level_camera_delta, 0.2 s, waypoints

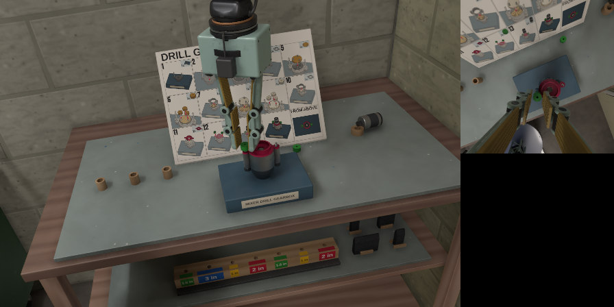R -19 475 752, 0 100 0, 92 0 -38, 27. Camera 637, -6 56 82, 99 11 0

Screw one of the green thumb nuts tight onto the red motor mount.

R500500500500460499500
